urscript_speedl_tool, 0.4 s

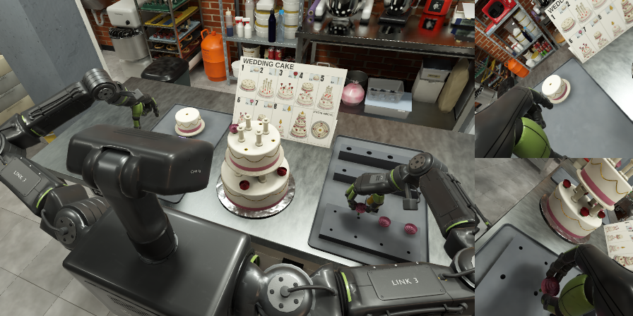R 316 744 520, 0 100 1, -89 -1 45, 24, tips 15 28 124, 23 67 125, 6 67 125, -10 41 57, -22 41 52. L -332 580 773, 0 100 -1, -38 -1 -92, 57, tips 15 2 124, 15 -96 126, 6 -44 74, -10 -40 66, -22 -39 59. Base. Camera 826, -5 70 71, 100 7 0

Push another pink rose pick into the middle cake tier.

speedl(in_tool([-0.029, 0.136, -0.177, 0.00, 0.00, 0.00]), a=5) # right
rq_move(232) # right
set_thumb([0.000, 0.000, 0.000]) # right
set_index([0.000, 0.000, 0.000]) # right
set_middle([0.000, 0.000, 0.000]) # right
set_ring([0.000, 0.000, 0.000]) # right
set_little([-0.002, 0.004, -0.004]) # right
speedl(in_tool([-0.001, 0.000, 0.000, 0.00, 0.00, 0.00]), a=5) # left
rq_move(103) # left
set_thumb([0.000, 0.000, 0.000]) # left
set_index([0.000, 0.000, 0.000]) # left
set_middle([0.000, 0.000, 0.000]) # left
set_ring([0.000, 0.000, 0.000]) # left
set_little([0.000, 0.000, 0.000]) # left
set_base([0.000, 0.000, 0.000])
